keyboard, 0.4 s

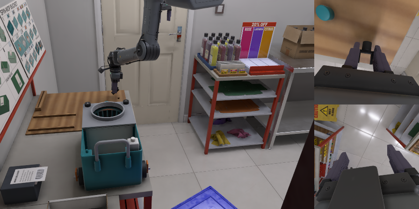R 64 407 2039, 0 100 0, 70 0 72, 94. L -237 739 1526, -7 100 -4, -24 2 97, 33. Base. Camera 795, 2 48 88, 100 -4 0

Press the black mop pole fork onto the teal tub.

L> a1 w1 x12
